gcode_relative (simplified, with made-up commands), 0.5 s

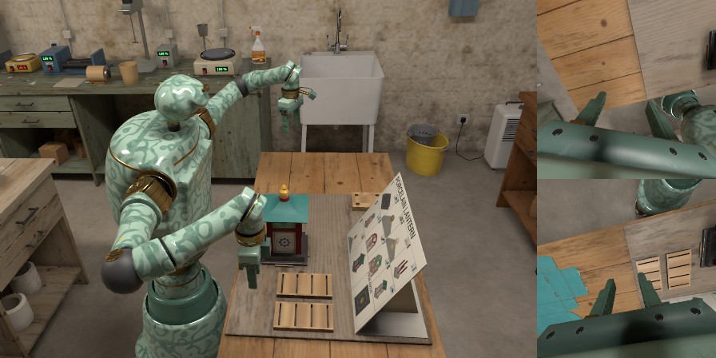R 392 -387 1062, 1 0 -100, -6 100 0, 39. L 397 388 1103, 0 0 -100, -41 -91 0, 69. Base. Camera 581 -1159 1839, -15 83 -53, 99 15 -4

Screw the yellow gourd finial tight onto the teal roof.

M2
